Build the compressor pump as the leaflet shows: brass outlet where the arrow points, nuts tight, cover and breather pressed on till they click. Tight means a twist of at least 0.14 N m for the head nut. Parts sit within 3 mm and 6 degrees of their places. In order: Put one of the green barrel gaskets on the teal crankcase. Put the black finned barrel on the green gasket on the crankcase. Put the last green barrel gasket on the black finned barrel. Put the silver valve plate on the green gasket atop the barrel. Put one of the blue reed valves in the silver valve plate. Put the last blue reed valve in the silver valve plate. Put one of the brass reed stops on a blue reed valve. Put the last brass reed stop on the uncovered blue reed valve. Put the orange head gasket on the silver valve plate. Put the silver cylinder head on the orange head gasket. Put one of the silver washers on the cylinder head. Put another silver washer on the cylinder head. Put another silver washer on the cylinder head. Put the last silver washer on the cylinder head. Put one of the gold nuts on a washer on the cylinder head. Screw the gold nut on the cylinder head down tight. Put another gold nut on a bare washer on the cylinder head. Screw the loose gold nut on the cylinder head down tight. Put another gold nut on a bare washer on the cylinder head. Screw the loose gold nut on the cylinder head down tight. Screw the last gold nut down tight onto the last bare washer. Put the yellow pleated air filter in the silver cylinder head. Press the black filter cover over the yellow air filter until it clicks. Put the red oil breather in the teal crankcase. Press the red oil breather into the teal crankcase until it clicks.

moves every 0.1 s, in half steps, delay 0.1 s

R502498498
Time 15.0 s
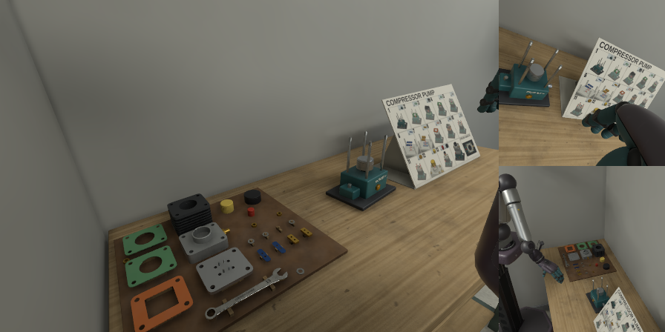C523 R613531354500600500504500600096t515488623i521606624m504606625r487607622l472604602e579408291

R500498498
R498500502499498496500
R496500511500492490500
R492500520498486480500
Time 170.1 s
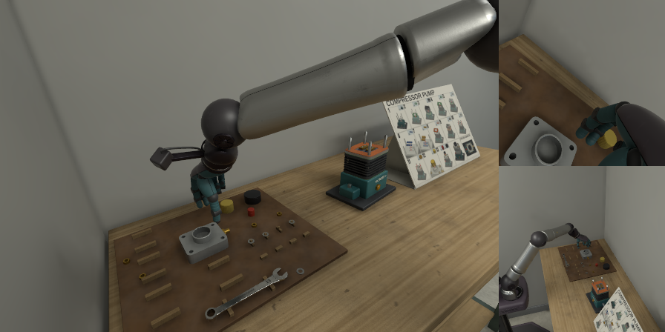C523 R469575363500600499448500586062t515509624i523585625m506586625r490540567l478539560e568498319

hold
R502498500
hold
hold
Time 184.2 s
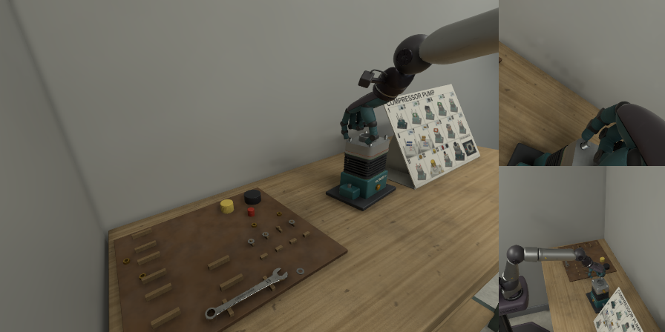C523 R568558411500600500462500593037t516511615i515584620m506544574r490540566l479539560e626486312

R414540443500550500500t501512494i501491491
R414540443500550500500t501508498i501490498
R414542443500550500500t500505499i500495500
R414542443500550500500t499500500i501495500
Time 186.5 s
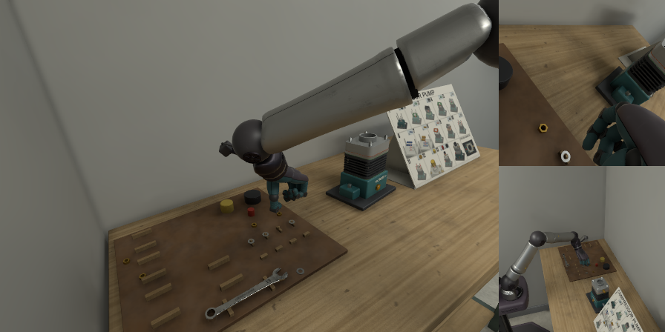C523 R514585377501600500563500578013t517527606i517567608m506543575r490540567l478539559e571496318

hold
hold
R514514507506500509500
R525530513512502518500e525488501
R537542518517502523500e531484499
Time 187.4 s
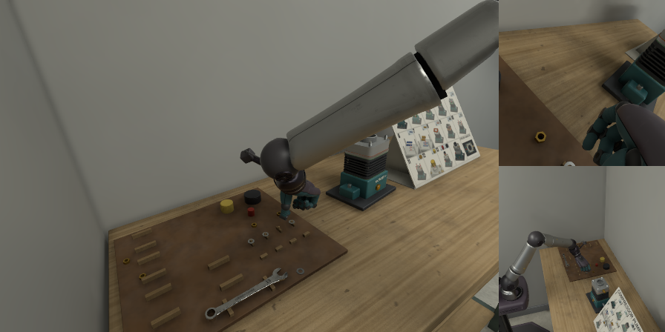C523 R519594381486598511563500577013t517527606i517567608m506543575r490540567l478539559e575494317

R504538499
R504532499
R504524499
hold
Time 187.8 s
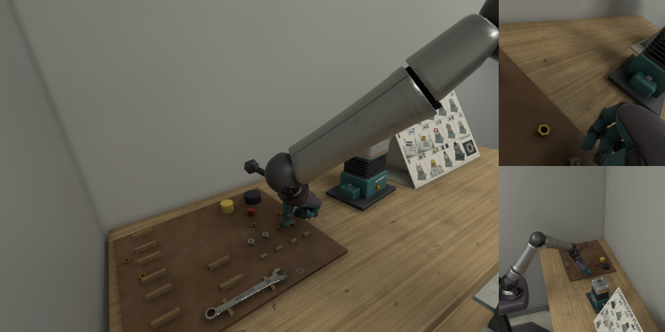C523 R520600381486598512563500577013t517527606i517567608m506543575r490540567l478539559e573496319

R502506498
hold
hold
hold
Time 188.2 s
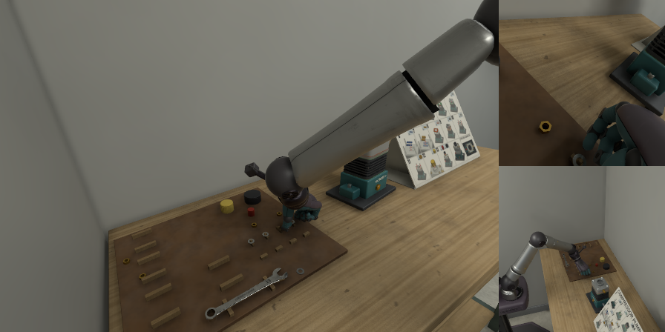C523 R520602381486598512563500577013t517527606i517567608m506543575r490540567l478539559e573496319

Rt500505500i500495500
hold
Ri501495500
Ri501495500
Ri501495500
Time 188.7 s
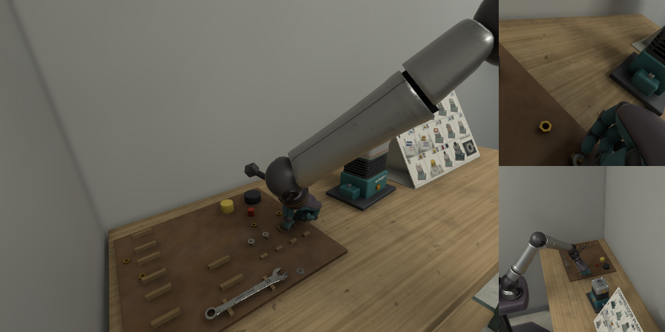C523 R520602381486598512563500577005t517532606i518562608m506543574r490540567l478539559e573496319

Rt500502500i500495500
Rt500503500i500495500
Rt501500500i500499500
Rt501502498i501497497m500500498r500500498l501500499
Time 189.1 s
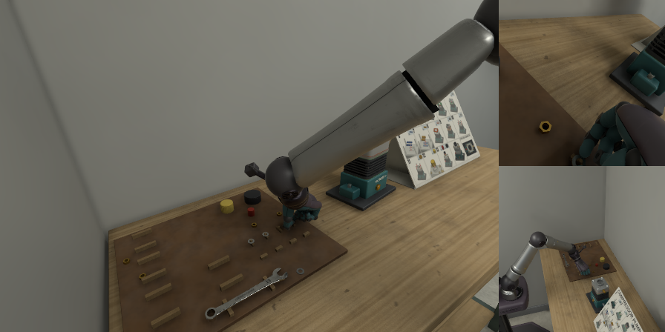C523 R520602381486598512563500577003t517533607i518558609m506543574r490540567l478539559e573496319

Rt501503498i501496497m500500497r500500497l501501497
R502498500t500505498i501495498m500500497r500500497
R504492499t500504498m500500497r500500497l501500497
R504486499m500500497r500500497l500500498
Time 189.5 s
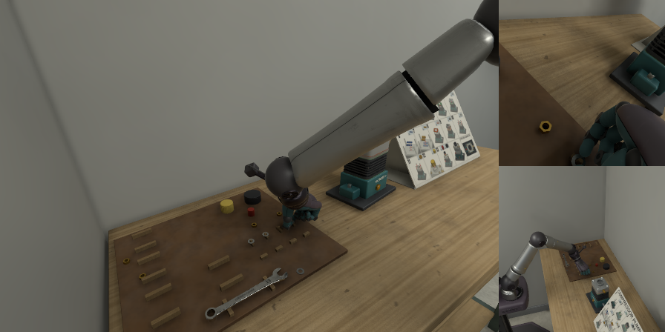C523 R520602381486598512563500577003t518533607i519558608m506543571r490540563l479540556e573496319

R504476499m500500497r500500497l500500498
R502472500
R502476500m500500497r500501497l500501498
hold
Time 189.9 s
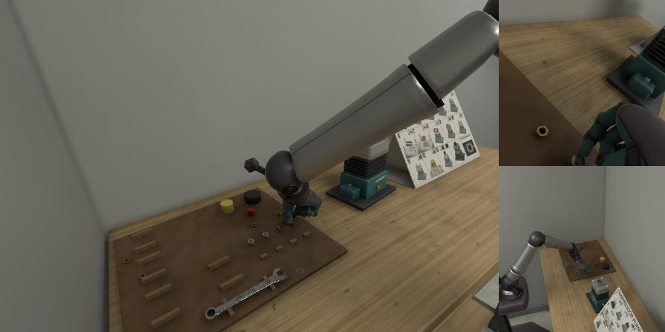C523 R520598381486598512563500577002t518533607i519558609m506543568r490540560l479540554e574495318

R502494500
Rm500501498r500501499l500501499
hold
hold
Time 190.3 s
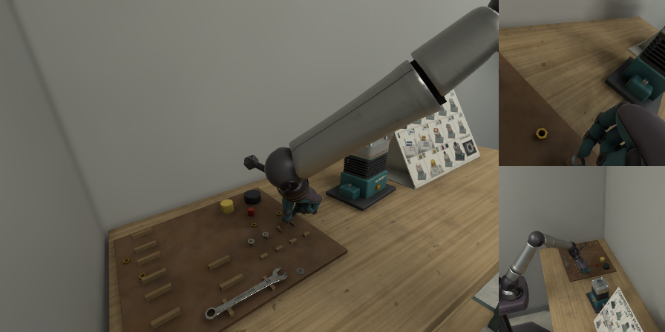C523 R520597381486598512563500577003t518533607i519558609m506544565r490541558l478541552e574495318

R522474516500492502500
R544450531500484502500
R566420549500476502500
R576408557500472500500e587456477
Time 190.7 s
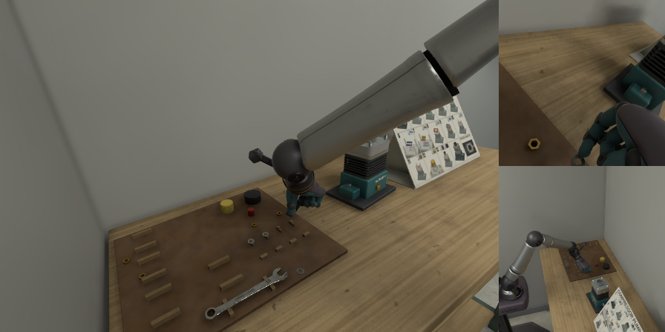C523 R523592384484598511559500581003t518533607i519558609m506544564r490542558l478542552e577492317

R581402562500470500500
R584404563500468500500
R588408567500468500500
R591414570500466500500
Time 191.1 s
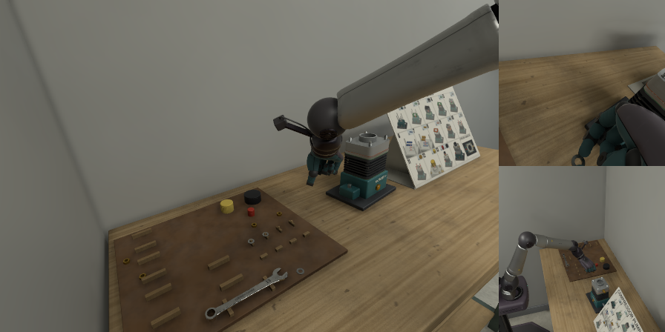C523 R537577395483598508544500590003t518533607i519558609m506544564r490542558l478542552e592485312

R596422575500464500500
R599430577500462502500
R604440580500460502500e577504514
R604446580502460502500e581512525
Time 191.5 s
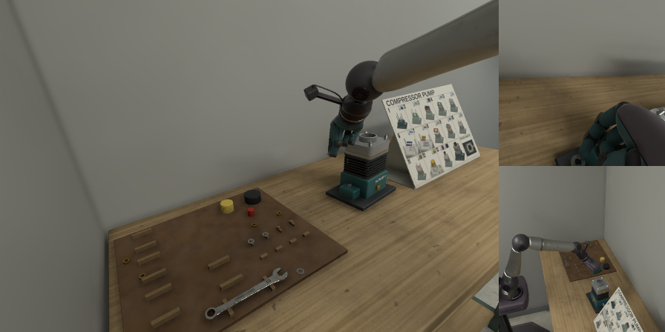C523 R553564407481598504524501597003t518533607i519558609m506544564r490542558l478542552e604482309

R596456573502464500500e577518532
R581466560502470500500e567520532
R551478538
R526490517500490500500
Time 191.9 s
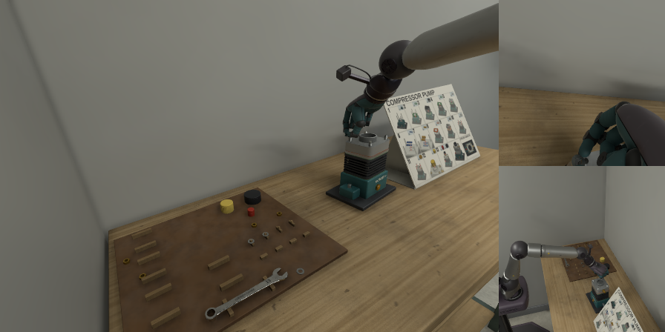C523 R568557419481598501504500600003t518533607i519558609m506544564r490542558l478542552e617485313

hold
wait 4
R500498498
R497500497
hold
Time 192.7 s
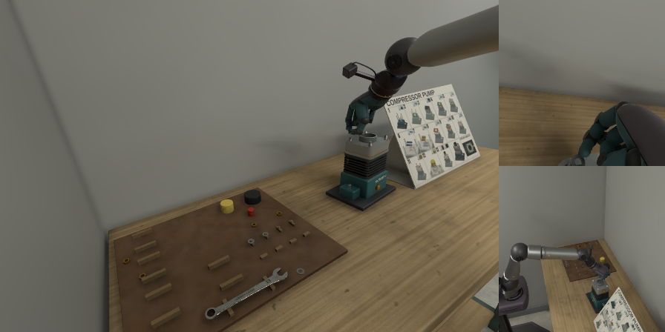C523 R570556420481598500502500600003t518533607i519558609m506544564r490542558l478542552e620486314

hold
R502498498
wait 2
R502508498
R500516498
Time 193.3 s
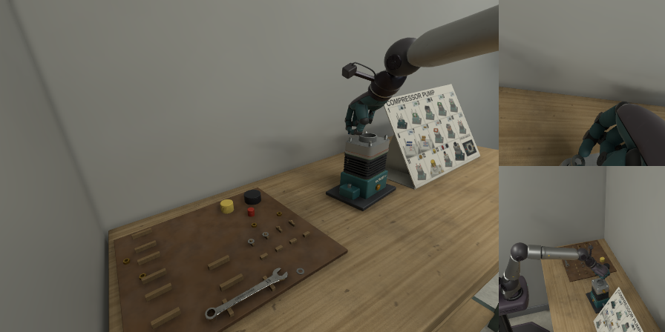C523 R570556420481598500502500600003t518533607i519558609m506544564r490542558l478542552e620486314

R500516500
R500508500502500500500
R500502498t499504498i501495497r499501499
R501500496
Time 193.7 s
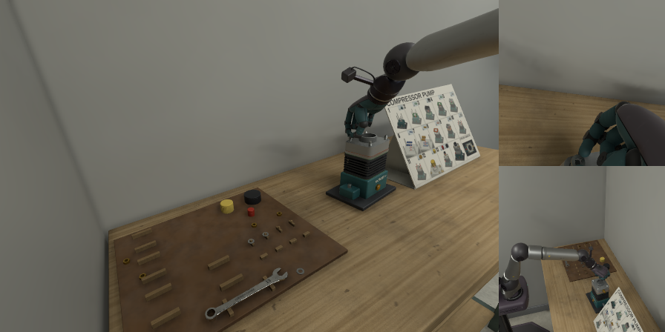C523 R569559420481598500502500600003t518533607i519558609m506544564r490542558l478542552e619486315

hold
R503500497
R504500499
hold
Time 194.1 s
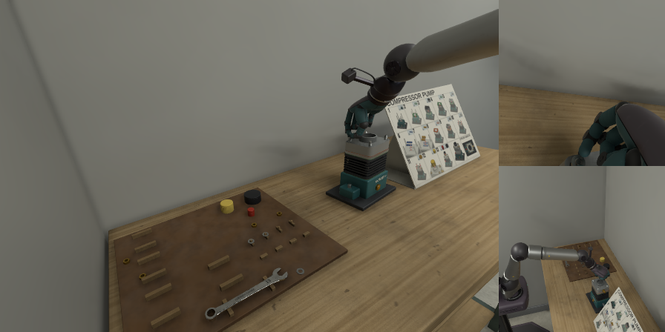C523 R570559420481598501502500600003t517533607i519558609m506544564r490542557l478542552e619486315

R502500502
hold
R500500500
R500500498
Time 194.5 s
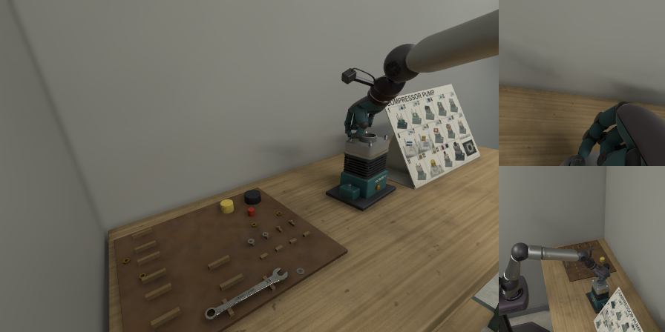C523 R570559420481598501502500600003t517533607i519558609m506544564r490542557l478542552e619486315

R499500496
hold
R501498496
R503498497
hold
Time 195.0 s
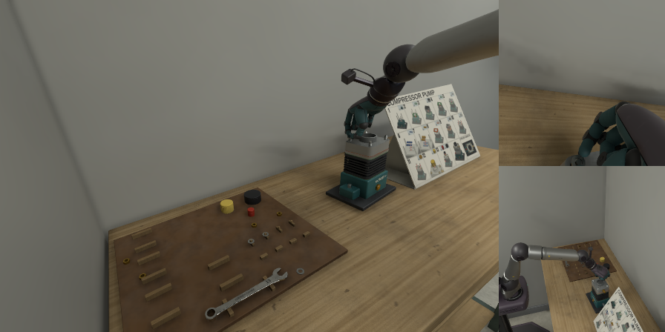C523 R569559420481598501502500600003t517533607i519558609m506544564r490542557l478542552e619486315

R504500499
R502500500
hold
hold
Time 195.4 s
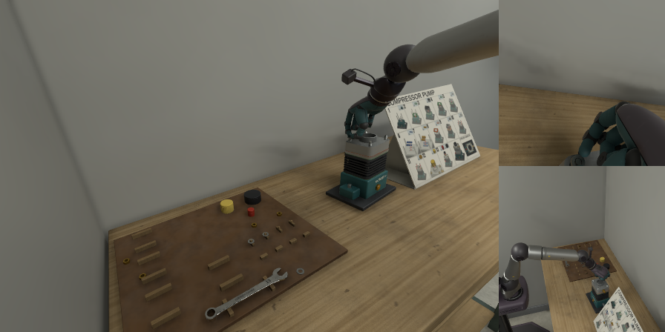C523 R570559420481598501502500600003t517533607i519558608m506544564r490542557l478542552e619486315

R500498498
R500500498
hold
hold
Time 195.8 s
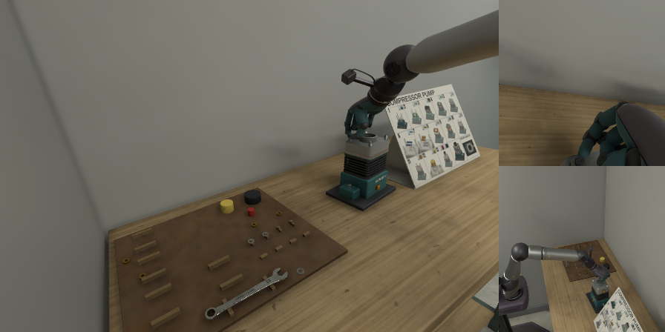C523 R570559420481598501502500600003t516533607i519558608m506544564r490542557l478542552e619486315

R502508498
R502514498
R502514498
R502508498
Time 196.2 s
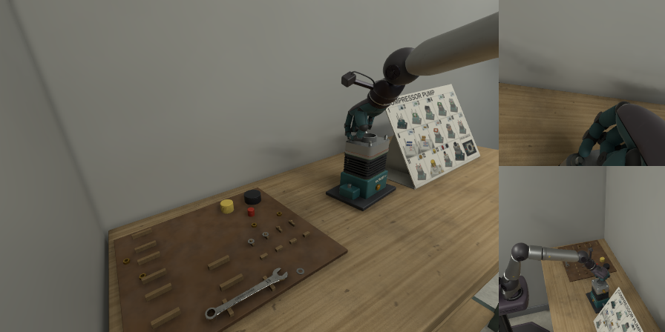C523 R570561420481598501502500600003t516533607i519558608m506544564r490542557l478542552e619486315

hold
hold
hold
Rt501502499i500497499
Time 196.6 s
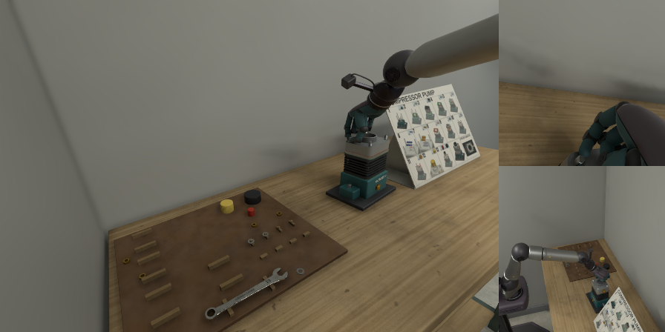C523 R570562420481598501502500600003t516533607i519558608m506544564r490542557l478542552e619486315

Rt499500500i500499500
Rt500498500i500502500
Rt500495500i500505499
Rt500494501i499508500m500499502r500500502l500500502
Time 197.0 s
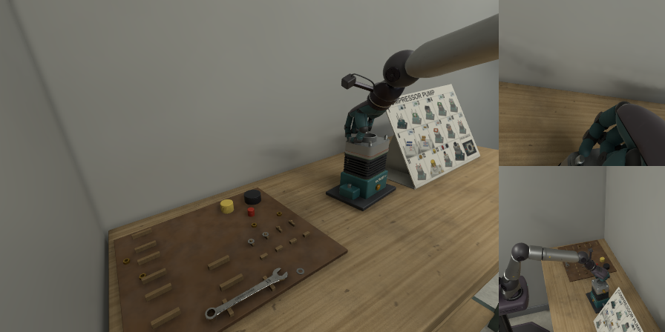C523 R570562420481598501502500600004t516532607i519559608m506544564r490542557l478542552e619486315

Rt501497500i499506500m500499505l500498504
Rm500499507r501497504l500499503
Rm500500506r501497504l501498503
Rm500500504r500498504l501499503
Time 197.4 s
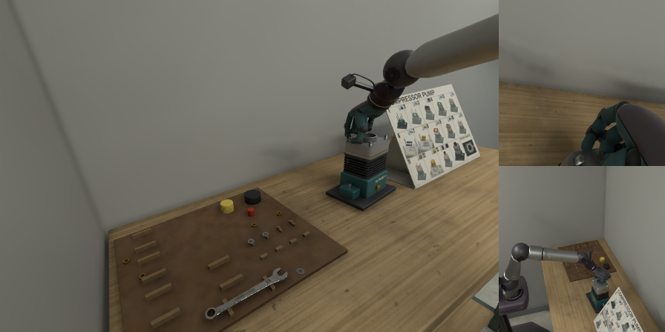C523 R570562420481598501502500600011t517528607i518566608m506543570r490540561l478540555e619486315

Rm500500503l501499503
Rr500500502
Rr500500502l500500502
Rl500500501
Rr500501501
R500496498t500499500i499501500
R500482498i499501499
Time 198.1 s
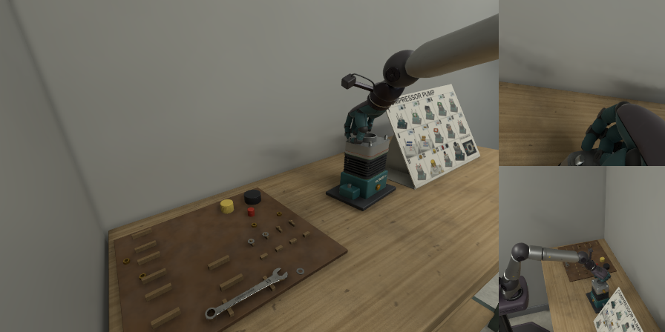C523 R570562420481598501502500600011t517528607i518566608m506543574r490539565l478539559e619486315

R500468498
R494452493500504498500
R482450485500508498500
R451466462499514496500
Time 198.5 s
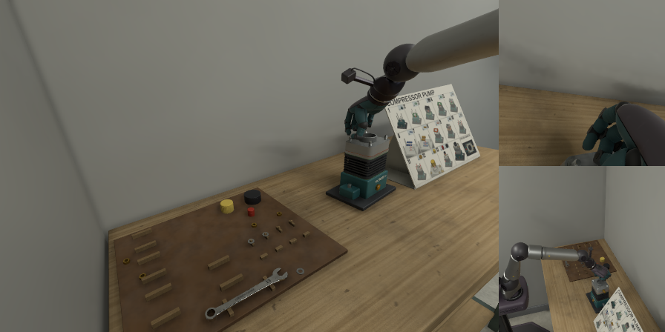C523 R569558420481598501502500600013t517527607i517567607m506543574r490540566l478539559e619485314

R421492440499522494500
R399518422500526492500e433486474
R392536417500528492500
R394546419498528492500
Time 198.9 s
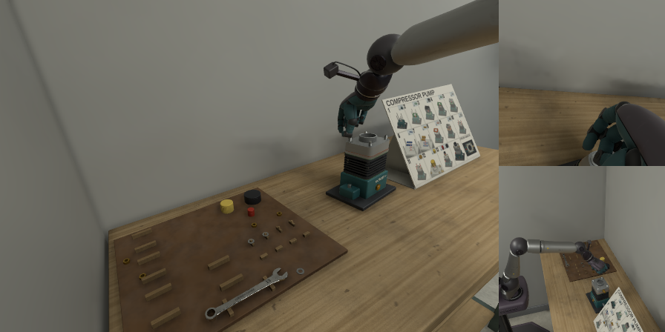C523 R558555412484599502513500599013t517527607i517567607m506543574r490540566l478539559e610482309

R394548421498528492500
R394550419498528492500
R392550419498528492500
R394550419496528493500e423528529
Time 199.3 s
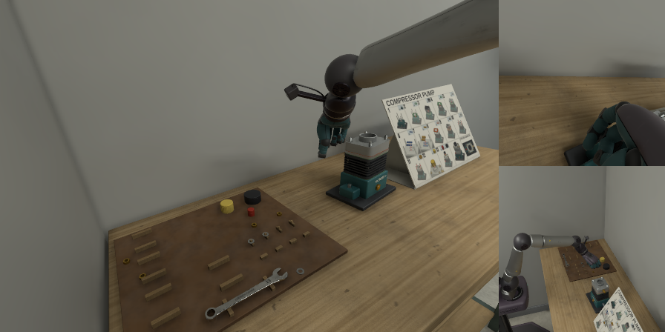C523 R540563399489599503529500596013t517527607i517567607m506543574r490540566l478539559e599483309

R394550421496528493500e417534533
R394552421496526493500e413542532
R394552421496526493500e403548525
R394552421496526493500e398556520
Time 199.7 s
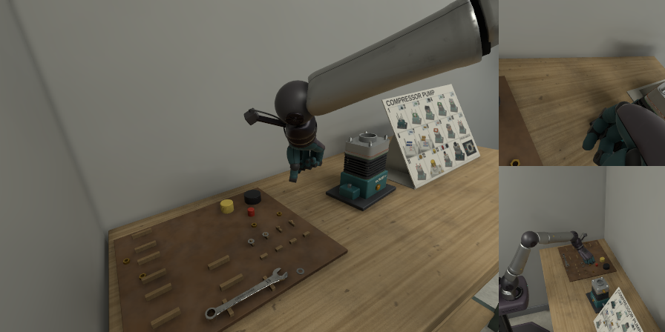C523 R522572385494600503544500590013t517527607i517567607m506543574r490540566l478539559e585488314

R396550420496528493500e395562517
R401548423495526495500
R409544432495524495500
R441530454497516497500
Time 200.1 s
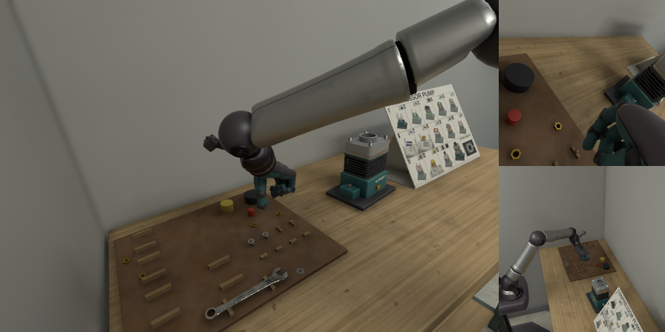C523 R503581372499600501558500581013t517527607i517567607m506543574r490540566l478539559e568498317

R470516474
hold
hold
hold
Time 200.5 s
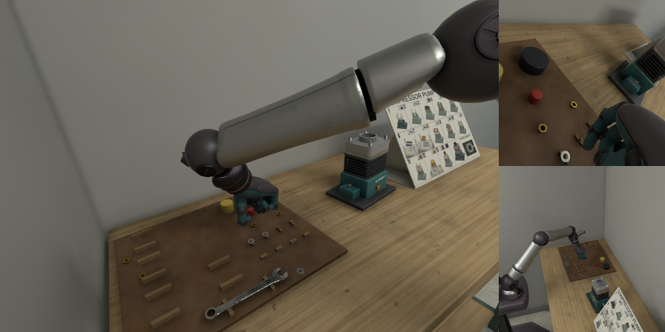C523 R495585366500600500564500577013t517527607i517567607m506543574r490540566l478539559e559504317

hold
hold
R504498501
R505496503
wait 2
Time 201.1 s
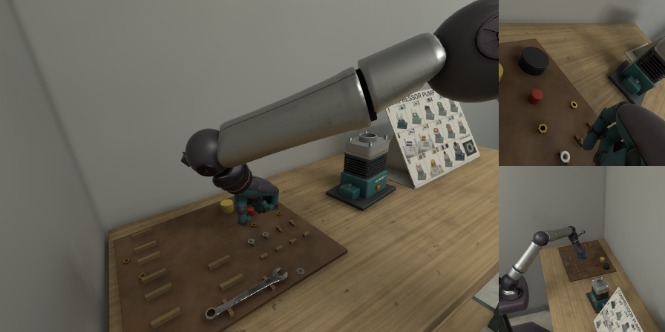C523 R496585367500600500564500577013t517527607i517567607m506543574r490540566l478539559e560504317

hold
R513514505506500509500
R525530513512500516500
R537544518517500523500
R539546518517500523500
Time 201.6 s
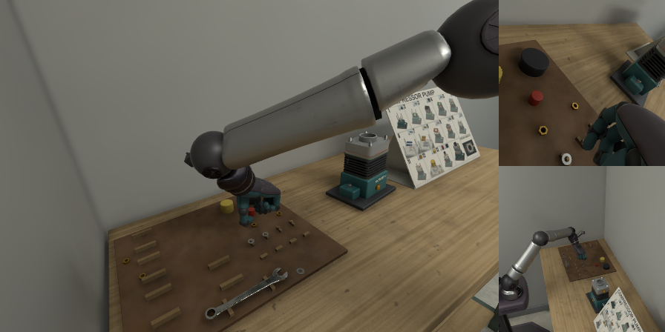C523 R497587368497600503563500577013t517527607i517567607m506543574r490540566l478539559e561502317

R529546512514500517500
R518544506508500510500
R509542502
R504538499
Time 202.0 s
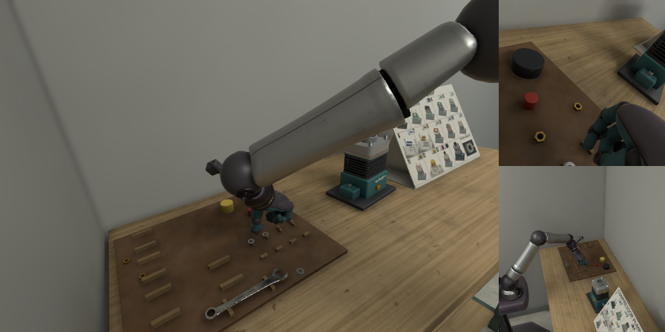C523 R501595371486598511564500577013t517527607i517567607m506543574r490540566l478539559e565499316

R504532499e492514512
R504524499e494512511
R504512499500500502500
R502504500
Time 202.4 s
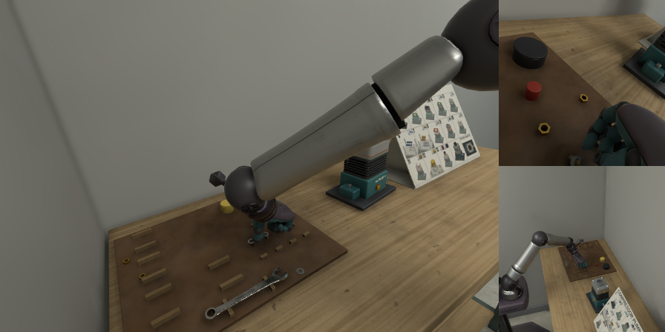C523 R502601371486598512563500577013t517527607i517567607m506543574r490540566l478539559e563501318

hold
hold
Rt500505499i500495500
hold
hold
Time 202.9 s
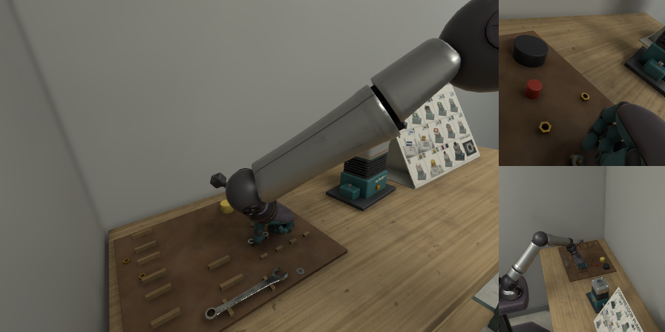C523 R502602371485598512563500577011t517528607i517566607m506543574r490540566l478539559e563501318

Rt500502500i500495500
hold
Rt500502500i501495500
Rt500503500i501495500
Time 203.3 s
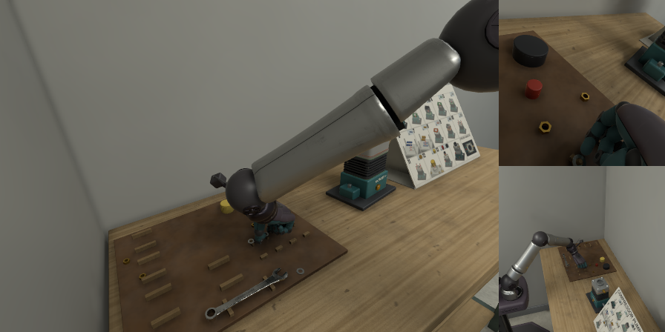C523 R502602371485598512563500577004t517532606i518560608m506543574r490540566l478539559e563501318

Rt500503500i500495500
Rt500500499i500498498
Rt501503498i501497497m500500497r500500497l501500498
R502498500
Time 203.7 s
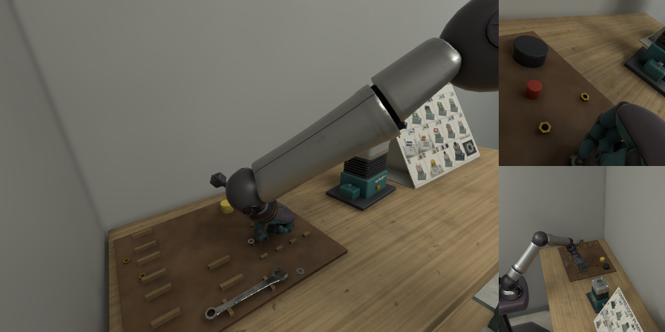C523 R502602371485598512563500577003t517532607i518557608m506543574r490540566l478539559e563501318

R502490500t501505498i501496498m500500497r500500497l501500497
R502482500m500500497r500500497
R504472499m500500497r500500497l500500497
R504472499t500504498m500500497r500500497
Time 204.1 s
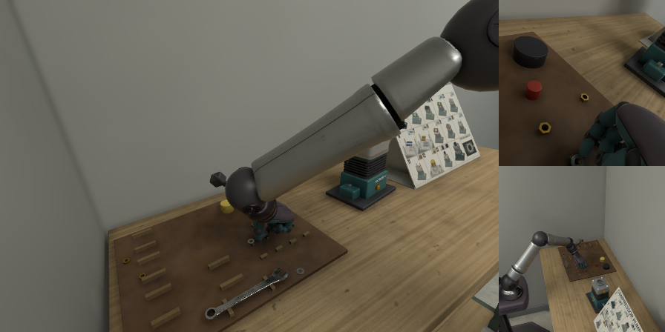C523 R502601371485598512563500577002t518533607i519558608m506543570r490540562l479539556e564501318

hold
R502490500m500500497r500501498l500501498
hold
hold
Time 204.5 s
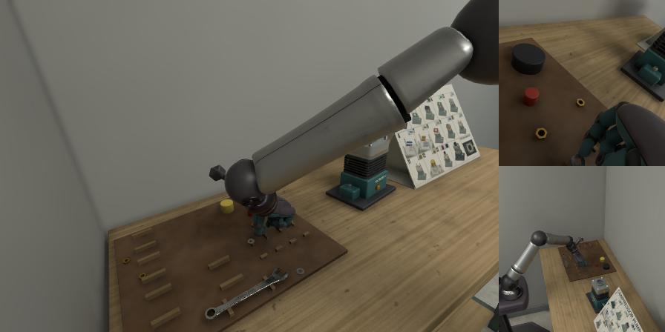C523 R502597371485598512563500577002t518533607i519558608m506543567r490540559l479539554e565500317

Rm500501499r499501499l500501499
R506496501
R527480510500504500500
R552458521500508500500
R575438535500510500500
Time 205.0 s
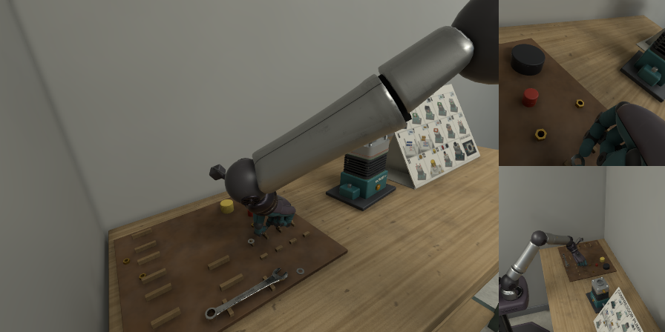C523 R502597371485598512564500577003t518533607i519558608m506544565r490541558l478541552e565499317

R591426539500512500500
R596420544500514500500e570458484
R600420545500514500500e570460483
R600422545500514500500e566464481
